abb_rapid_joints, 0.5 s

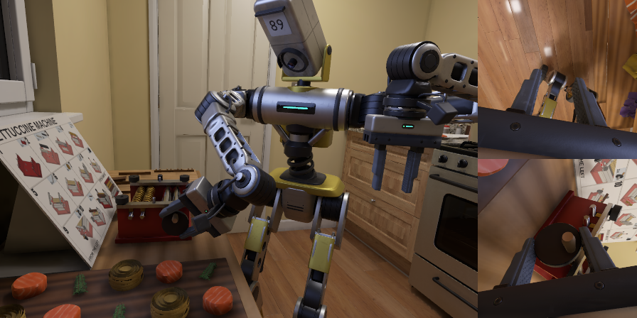R joints 89 -12 -126 44 82 -111 -150, 520 -121 70, 0 -83 -55, 38 -51 77, 54. L joints 106 62 -91 111 -78 99 -112, 401 271 197, 0 0 -100, 31 -95 0, 40. Torso joints 338. Base. Camera 969 240 341, -88 -43 -22, -45 89 5
T_ROB_R: MoveAbsJ [89.3,-12.4,-125.8,44.1,82.3,-110.7,-150.3], vmax, fine, tool0;
T_ROB_R: g_MoveTo 54.4;
T_ROB_L: MoveAbsJ [106.2,61.6,-91.5,110.6,-78.2,99.2,-112.2], vmax, fine, tool0;
T_ROB_L: g_MoveTo 40.4;
Set_torso [338.5];
Set_base [0.0,0.0,0.0];

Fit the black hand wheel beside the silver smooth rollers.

T_ROB_R: MoveAbsJ [90.4,-8.8,-124.9,51.0,83.8,-113.4,-146.4], vmax, fine, tool0;
T_ROB_R: g_MoveTo 44.4;
T_ROB_L: MoveAbsJ [106.2,61.6,-91.5,110.5,-78.2,99.2,-112.3], vmax, fine, tool0;
